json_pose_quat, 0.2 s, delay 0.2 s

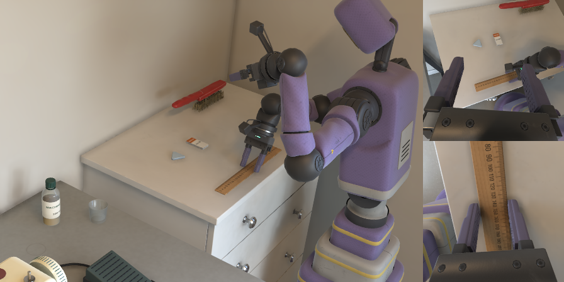R 304 164 15, 0 46 -89, 100 -1 0, 33. L 278 301 342, 77 -36 -52, -40 -91 3, 68. Camera -439 1666 1017, 44 -75 -49, -83 -55 10
{"right": {"position": [0.304, 0.164, 0.015], "rotation": [0.168, -0.689, -0.684, -0.169], "gripper": 0.033}, "left": {"position": [0.278, 0.301, 0.342], "rotation": [0.116, 0.855, -0.171, 0.476], "gripper": 0.068}}

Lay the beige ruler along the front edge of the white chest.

{"right": {"position": [0.303, 0.164, 0.027], "rotation": [0.167, -0.690, -0.684, -0.168], "gripper": 0.028}, "left": {"position": [0.278, 0.301, 0.343], "rotation": [0.115, 0.855, -0.171, 0.477]}}
